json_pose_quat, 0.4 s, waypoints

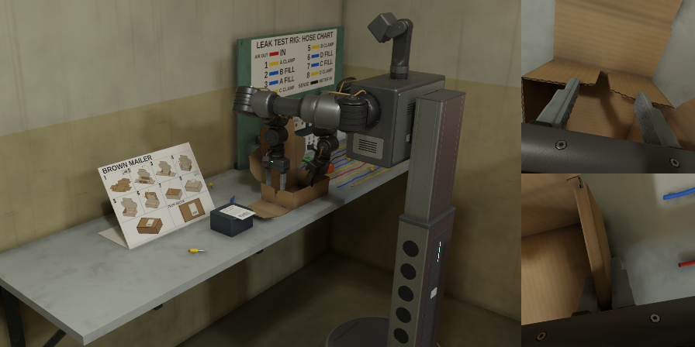R 488 -106 830, 41 0 -91, 0 -100 0, 9. L 479 141 889, 1 0 -100, 100 0 1, 64. Base. Camera -912 1780 1721, 63 -70 -34, -74 -67 1
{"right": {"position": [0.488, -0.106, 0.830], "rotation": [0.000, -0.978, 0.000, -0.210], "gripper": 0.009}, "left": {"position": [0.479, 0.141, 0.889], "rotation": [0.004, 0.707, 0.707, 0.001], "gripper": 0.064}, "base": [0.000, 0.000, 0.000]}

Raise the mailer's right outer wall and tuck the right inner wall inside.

{"right": {"position": [0.486, -0.107, 0.822], "rotation": [0.000, -0.976, 0.000, -0.216], "gripper": 0.024}, "left": {"position": [0.475, 0.141, 0.874], "rotation": [0.000, 0.708, 0.706, -0.001], "gripper": 0.066}}
